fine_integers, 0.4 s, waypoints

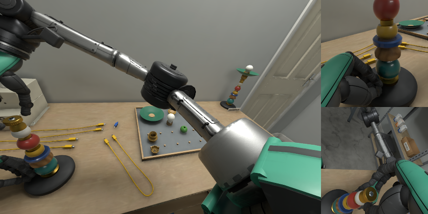R 527 45 260, 0 0 -100, -49 87 0, 32, tips 15 23 124, 23 70 125, 6 71 125, -10 40 66, -22 39 59. L 529 94 41, -20 -58 -79, -73 63 -27, 0, tips 14 -42 124, 21 -51 126, 4 -52 125, -12 -49 120, -28 -53 109. Base. Head -41 24. Camera 172 -61 473, 58 -60 -55, -64 -76 15
52709,4544,26025,-7990,30350,26,3233,1458,2321,12383,2347,7047,12533,579,7061,12488,-984,4030,6587,-2155,3922,5922,52914,9352,4052,9899,-24275,6783,0,1448,-4178,12415,2143,-5147,12571,378,-5170,12458,-1184,-4887,12011,-2798,-5313,10941,0,0,0,-7138,4181

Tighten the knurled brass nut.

52761,4568,25895,-8104,30356,-24,2452,1458,2721,12383,2347,6548,12533,679,6662,12488,-987,4042,6574,-2141,3902,5923,52758,9349,3310,9901,-24170,6645,0,1546,-4490,12286,2050,-4777,12401,368,-5187,12485,-1239,-5191,12182,-2792,-5308,10942,-5,0,0,-7130,4179
